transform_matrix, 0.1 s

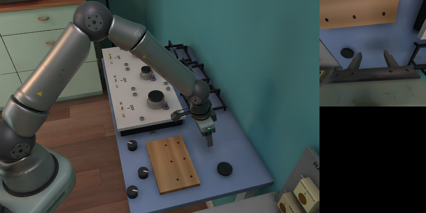R 466 -409 72, 14 -18 -97, 73 68 -2, 66. Base. Camera -192 -582 854, 63 35 -69, 48 -88 0
matrix: -0.668 0.730 0.144 0.466 0.707 0.683 -0.183 -0.409 -0.232 -0.020 -0.973 0.072; gripper: 0.066
base: 0.000 0.000 0.000

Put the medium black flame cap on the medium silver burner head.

matrix: -0.630 0.760 0.162 0.441 0.732 0.650 -0.204 -0.455 -0.260 -0.009 -0.966 0.063
